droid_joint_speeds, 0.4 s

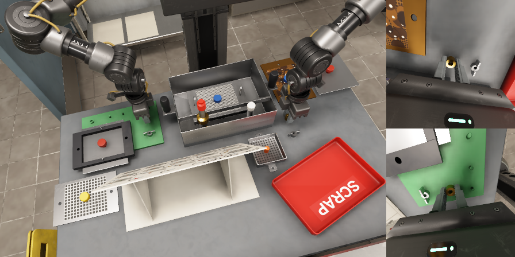R joints 98 44 -123 122 -63 -9 70, 419 -306 30, 0 0 -100, -100 -6 0, 21. L joints 97 21 -123 98 -59 2 79, 518 189 21, 0 0 -100, 100 6 0, 21. Torso joints 764. Base. Camera 996 -152 865, -51 0 -86, 16 98 -9

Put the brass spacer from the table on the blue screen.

[0.38, -0.06, 0.16, 0.36, -0.22, 0.32, 0.43, 1.00, 0.36, 0.01, 0.15, 0.30, -0.19, 0.24, 0.26, 1.00, 0.002, 0.000, 0.000, 0.000]
